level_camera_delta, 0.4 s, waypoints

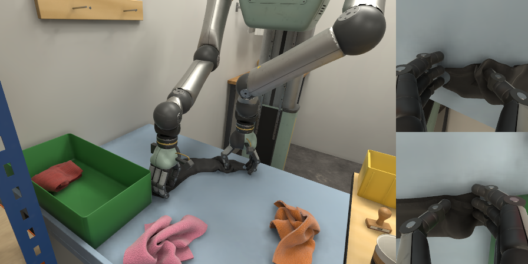R -74 485 595, -2 100 -4, -55 -4 -83, 32, tips 0 -27 145, 23 23 147, 0 23 146, -23 24 147. L 173 487 725, 1 100 0, -100 1 -1, 60, tips 0 43 145, 23 -35 146, 0 -35 146, -23 -36 146. Base. Camera 506, 2 44 90, 100 -5 0

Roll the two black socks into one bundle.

R500503501500500500488t500509498i500496499m500496499r500495499 L500502500500500499497t500496500i500500500m500499500r500499500 B500500500
